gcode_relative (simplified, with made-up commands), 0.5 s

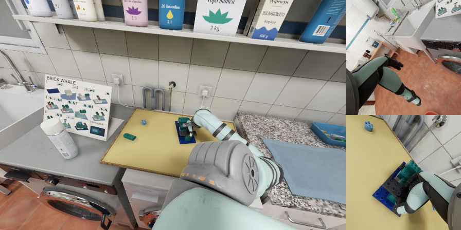R 163 -596 907, -1 14 -99, 51 -85 -13, 20, tips 14 17 91, 14 61 91, 5 37 54. L 541 148 1095, 0 0 -100, -100 0 0, 81, tips 13 10 103, 18 -89 104, 3 -90 105. Base. Head -66 36. Camera 69 -81 1431, 28 -74 -61, -91 -41 7

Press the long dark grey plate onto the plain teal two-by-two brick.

T1 G91 G1 X-12.3 Y22.4 Z10.4 A-4.4 B0.9 C-0.1 S25.1
T1 M100 (thumb) -0.5 -1.2 0.0
T1 M100 (index) -0.5 1.3 0.4
T1 M100 (middle) 0.0 -0.1 6.0
T2 G91 G1 X-0.1 Y-0.3 Z0.3
